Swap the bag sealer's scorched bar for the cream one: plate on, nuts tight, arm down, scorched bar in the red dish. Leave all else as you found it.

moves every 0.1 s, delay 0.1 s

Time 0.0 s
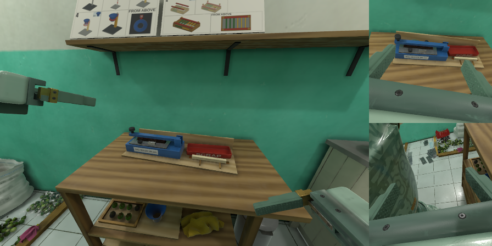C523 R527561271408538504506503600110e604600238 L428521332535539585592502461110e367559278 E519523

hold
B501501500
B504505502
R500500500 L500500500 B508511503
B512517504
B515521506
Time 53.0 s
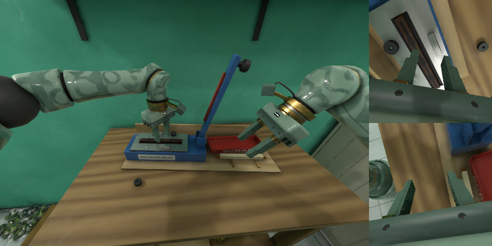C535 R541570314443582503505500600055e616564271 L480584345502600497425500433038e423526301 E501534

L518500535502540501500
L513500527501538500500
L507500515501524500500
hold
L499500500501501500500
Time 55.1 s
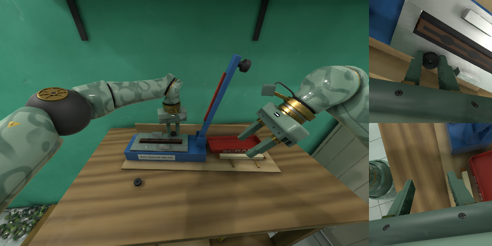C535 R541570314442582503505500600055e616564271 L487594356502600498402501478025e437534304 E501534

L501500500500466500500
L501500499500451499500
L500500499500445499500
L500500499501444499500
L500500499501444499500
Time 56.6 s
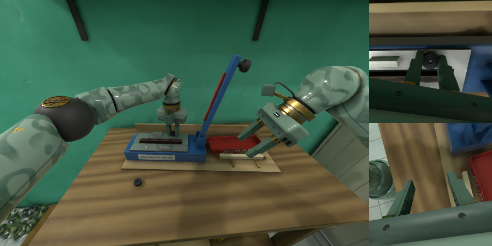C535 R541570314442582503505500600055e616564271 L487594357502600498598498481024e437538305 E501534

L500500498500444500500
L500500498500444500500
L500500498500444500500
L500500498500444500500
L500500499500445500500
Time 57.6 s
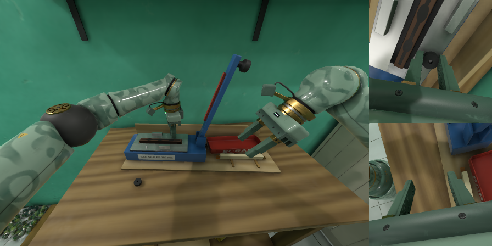C535 R541570314442582503505500600055e616564271 L487594357502600498467503594024e436543305 E501534

L500500499501457500500
L500500499500480500500
L500500499501495500500
hold
L500500499500500500500
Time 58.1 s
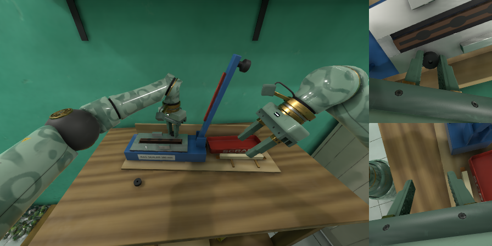C535 R541570314442582503505500600055e616564271 L486594357502600498420503560024e436546305 E501534

hold
hold
L500500499500523500511
L500500499500547500500
L500500500500555500500
L500499500500556500500
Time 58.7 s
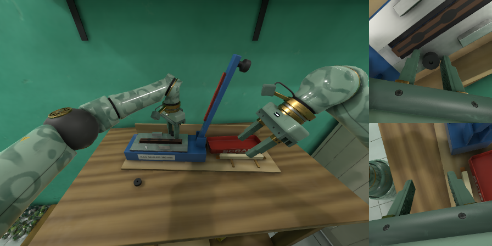C535 R541570314442582503505500600055e616564271 L487594357502600498453503588035e436544305 E501534

L500499500500555500500
L500499500500555500500
L500499499500555500500
L500499499501555500500
L499499500500555500500
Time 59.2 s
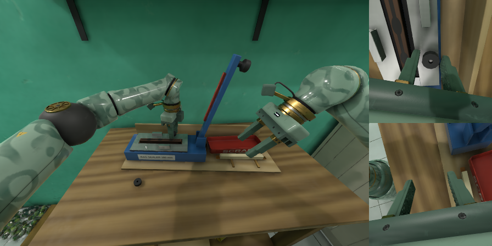C535 R541570314442582503505500600055e616564271 L487594357502600498553501585035e436541305 E501534

L500499500500556500500
L501499499500556500500
L500499499500556500500
L499499500500555500500
L500499500500554500500
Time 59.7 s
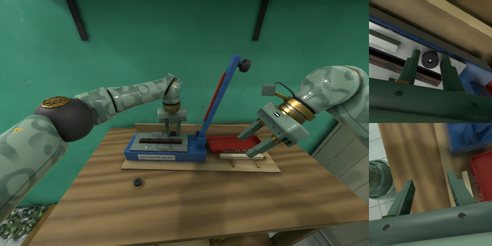C535 R541570314442582503505500600055e616564271 L487594357502600498600498507035e436538305 E501534

L500499499500555500500
L500499499500555500500
L499499500500556500500
L500499500500555500500
L500500499500555500500
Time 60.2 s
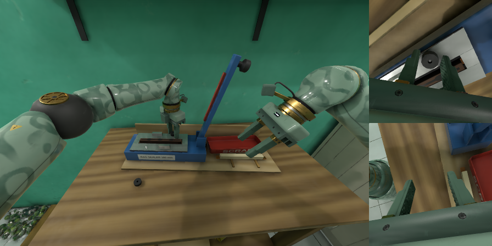C535 R541570314442582503505500600055e616564271 L487594357502600498557497418035e437536305 E501534

L501500499500555500500
L500499500500556500500
L500499500500555500500
L500499499500555500500
L500499499500556500500
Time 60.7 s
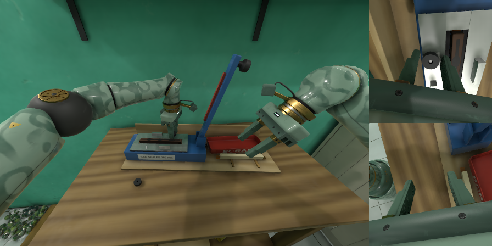C535 R541570314442582503505500600055e616564271 L487594357502600498458499409035e437534304 E501534

L500499499500555500500
L500500499500552500500
L500500499500532501500
L500499500500512500500
hold
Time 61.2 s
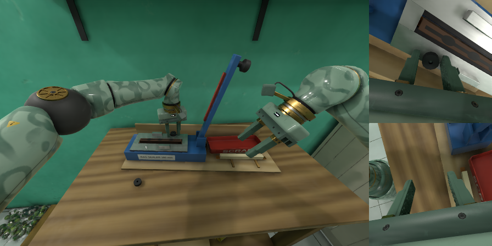C535 R541570314442582503505500600055e616564271 L487594356502600498402501478035e438533304 E501534

hold
L500499499500476500465e499504501
L500499499500453500500
L500500500501445500500
L500500499501444500500
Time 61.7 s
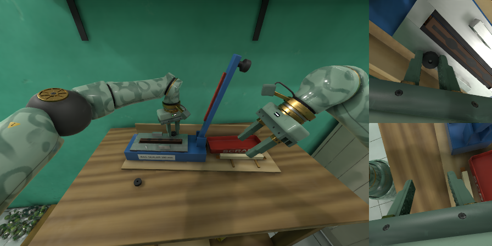C535 R541570314442582503505500600055e616564271 L487594356502600498421500439026e437534304 E501534

L500500499500444499500
L500500499500445499500
L500500499500445499500
L500500499500444500500
L500500499500445500500
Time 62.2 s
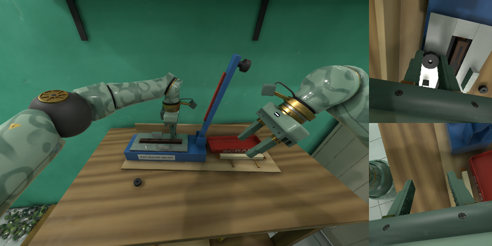C535 R541570314442582503505500600055e616564271 L487594357502600498503498400025e437535304 E501534

L500500499501444500500
L500500499501445500500
L500500499500445500500
L500500499500445500500
L500500499500444500500e498508500
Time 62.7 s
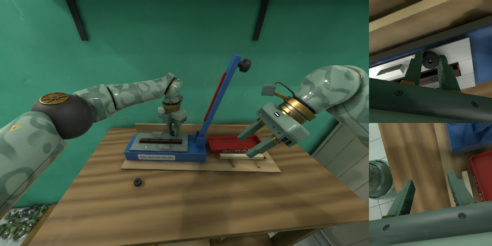C535 R541570314442582503505500600055e616564271 L487593357502600498588497452025e437537305 E501534

L500500499501444500500
L500500499501445500500
L500500499500444500500
L500500499500444499500
L500500499500444499500
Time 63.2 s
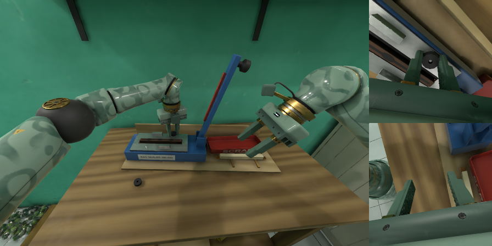C535 R541570314442582503505500600055e616564271 L487594357501600498586500552025e437540305 E501534

L500500499500445499500
L500501499501445499500
L500501499501444500500
L500501499500444500500
L500501499500445500500
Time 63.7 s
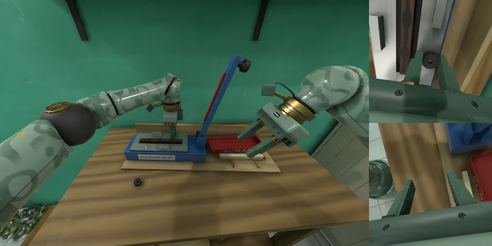C535 R541570314442582503505500600055e616564271 L487593357502600498487502599025e436542305 E501534

L500501499501445500500
L500501499501448500500
L500501499501467500500
hold
L500501499500499500500
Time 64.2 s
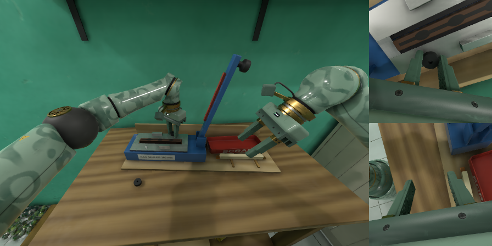C535 R541570314442582503505500600055e616564271 L487593357502600498420503560025e436544305 E501534

hold
hold
L500501499500523500510
L500501499500547500500
L500499500500556500500
L500499500500556500500
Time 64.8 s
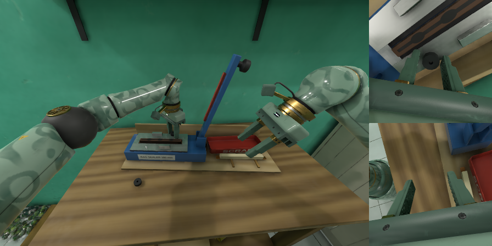C535 R541570314442582503505500600055e616564271 L487594357502600498444503583035e436544305 E501534

L500499500500556500500
L500499500500556500500
L500499499500555500500
L500499499500554501500e500498499
L499499500500556501500
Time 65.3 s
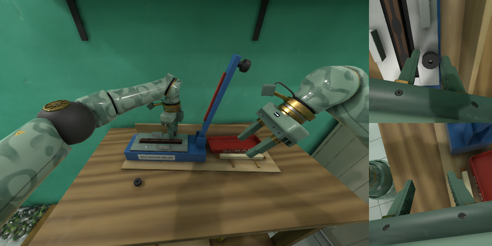C535 R541570314442582503505500600055e616564271 L487594357502600498543501590035e436540305 E501534

L500499500500556500500
L500499500500556500500
L500500499500555500500
L500499499500555500500
L500499499500556500500
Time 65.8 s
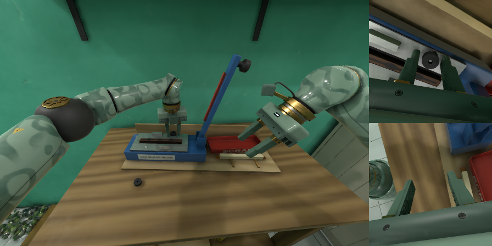C535 R541570314442582503505500600055e616564271 L487594357502600498600498498035e437538305 E501534

L500499500500556500500
L500499500500555500500
L500499499500555500500
L500499499500555500500
L500499500500555500500
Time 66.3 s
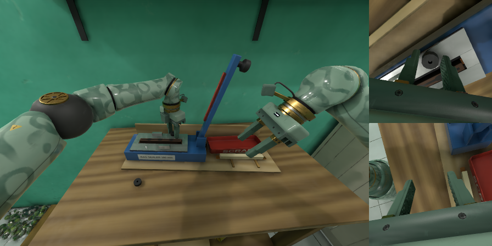C535 R541570314442582503505500600055e616564271 L487594357502600498548497412035e437535304 E501534

L500500499500555500500
L500500499500555500500
L500499499500555501500
L500499500500555501500
L500499499500556500500
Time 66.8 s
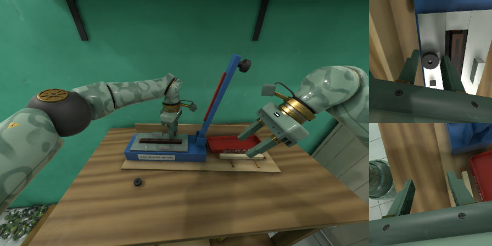C535 R541570314442582503505500600055e616564271 L487594357502600498458499409035e437534304 E501534

L500499499500556500500
L500499499500551500500
L500499500500532500500
L500500500500511500500
hold
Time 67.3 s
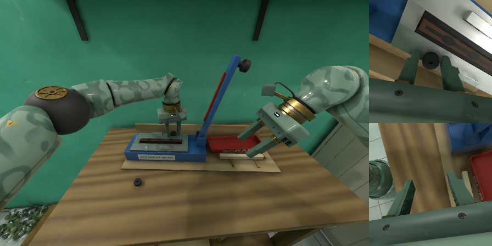C535 R541570314442582503505500600055e616564271 L487594357502600498403502477035e437533304 E501534

hold
L500499499500477500465
L500499499500454500500
L500499499500445500500e500504501
L500499499500444500500
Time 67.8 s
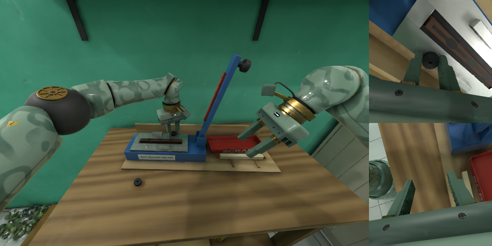C535 R541570314442582503505500600055e616564271 L487594357502600498415501448026e438533304 E501534

L500499499500445499500
L500499499500445499500
L500499499500445499500
L500499499500445499500
L500499499500445500500
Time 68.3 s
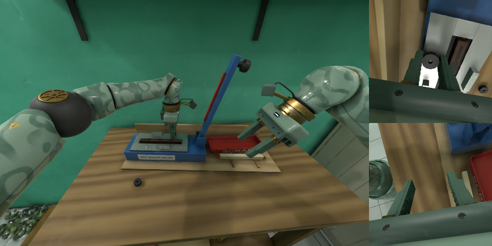C535 R541570314442582503505500600055e616564271 L487594357502600498513498401026e437535304 E501534

L500499499500444500500
L500499499501444500500
L500499499501445500500e497507501
L500499499501445500500
L500499499501445500500
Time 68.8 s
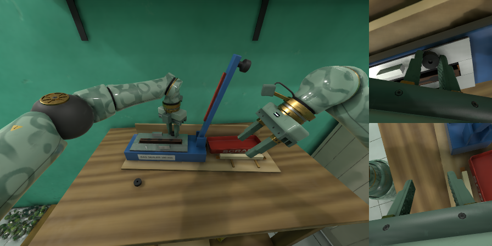C535 R541570314442582503505500600055e616564271 L487594357502600498588497452026e437537305 E501534

L500499499501444500500
L500499499500444500500
L500499499500445500500
L500500499501444500500
L500500499500444499500
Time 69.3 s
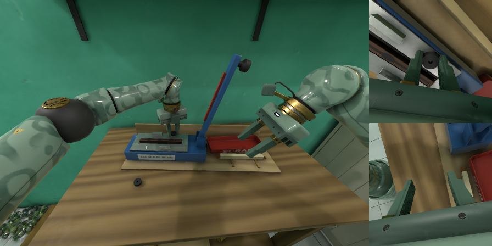C535 R541570314442582503505500600055e616564271 L487593357502600498580500560026e437540305 E501534

L500500499500444499500
L500500499501445500500
L500500499501444500500
L500500499501445499500
L500500499501444499500
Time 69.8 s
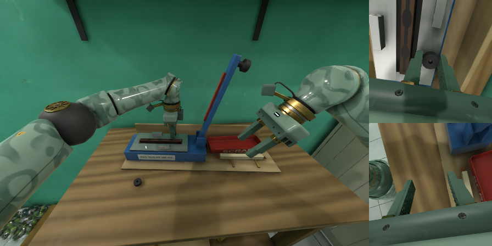C535 R541570314442582503505500600055e616564271 L487593357501600498498502600026e436541305 E501534

L500500499501444500500
L500500499500449500500
L500500499500468500500
hold
hold
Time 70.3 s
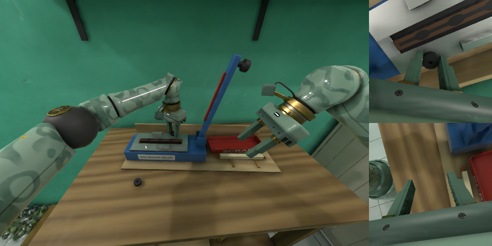C535 R541570314442582503505500600055e616564271 L487593357502600498420503560026e436544305 E501534

hold
L500500499500523500510
L500500499500546500509
L499499500501555500500
L499498500500556500500
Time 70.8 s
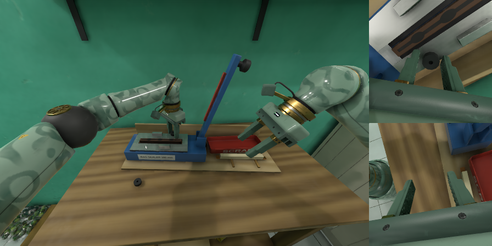C535 R541570314442582503505500600055e616564271 L487594357502600497444503583035e436543305 E501534

L500499500500556500500
L501500499500556500500
L500499499500555500500
L500498500500555500500e500499499
L500499500500555500500
